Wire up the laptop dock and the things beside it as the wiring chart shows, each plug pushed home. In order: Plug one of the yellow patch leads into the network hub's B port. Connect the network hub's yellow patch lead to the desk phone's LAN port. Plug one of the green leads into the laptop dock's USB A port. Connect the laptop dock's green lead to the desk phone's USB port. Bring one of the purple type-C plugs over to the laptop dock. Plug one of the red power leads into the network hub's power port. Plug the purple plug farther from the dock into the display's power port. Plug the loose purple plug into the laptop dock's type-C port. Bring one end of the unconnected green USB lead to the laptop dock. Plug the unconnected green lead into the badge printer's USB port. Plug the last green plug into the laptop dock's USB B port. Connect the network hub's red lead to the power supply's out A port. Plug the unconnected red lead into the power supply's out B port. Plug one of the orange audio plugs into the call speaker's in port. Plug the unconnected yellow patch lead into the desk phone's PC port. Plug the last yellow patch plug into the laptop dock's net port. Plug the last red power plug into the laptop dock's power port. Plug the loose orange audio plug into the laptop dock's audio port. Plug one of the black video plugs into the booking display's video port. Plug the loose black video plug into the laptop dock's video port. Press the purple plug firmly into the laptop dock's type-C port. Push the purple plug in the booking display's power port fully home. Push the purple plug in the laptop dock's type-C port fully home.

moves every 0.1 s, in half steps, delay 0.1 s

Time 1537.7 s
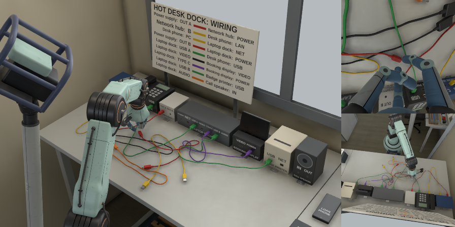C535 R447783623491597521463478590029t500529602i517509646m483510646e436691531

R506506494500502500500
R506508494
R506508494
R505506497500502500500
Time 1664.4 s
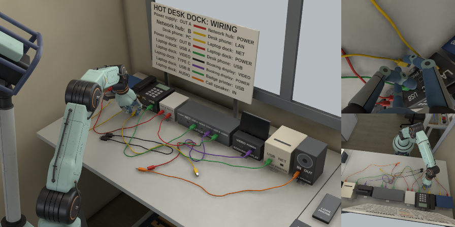C535 R436788660514597520554476581031t500528602i518510646m482510647e410700567

hold
hold
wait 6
R501504502
R501506502499500503500
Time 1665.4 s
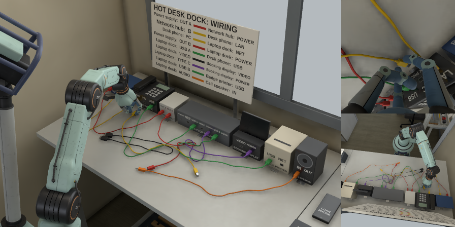C535 R436788660514597520554476581031t500529602i518510646m482510647e410700567

R500508500
R500510500500500500500
R500510500
R500500500
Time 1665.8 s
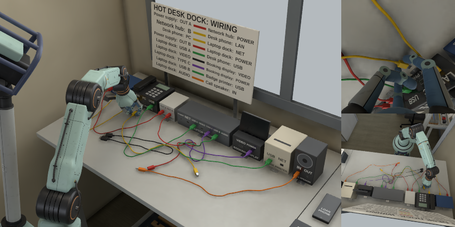C535 R437790660513597520554476581030t500528602i518510646m482510647e411701568

Rm499501500
hold
hold
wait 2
R500498500
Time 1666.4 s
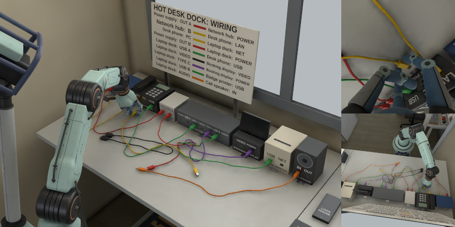C535 R437790660513597520554476581031t500529602i518510646m481511647e411701568

hold
R498498501
hold
R500500500
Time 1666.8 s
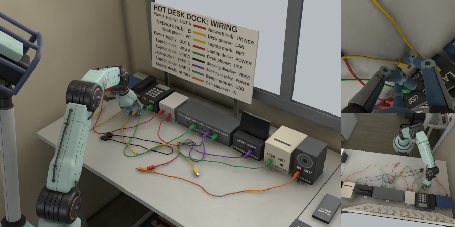C535 R436789660513597520554476581031t500529602i518510646m481511647e411701568

hold
Ri492496500m509495500
hold
Rm507496500
Ri494497499m506496499
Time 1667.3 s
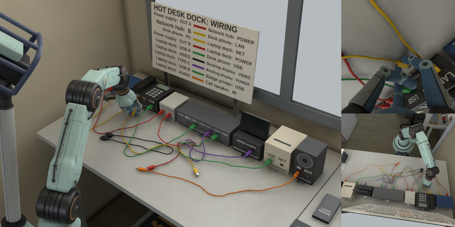C535 R436789660513597520554476581024t500528602i514508647m486508647e411701568

Ri491496498m509495497
Ri487494496m512494495
Ri485494494m515494493
Ri483495492m517496492
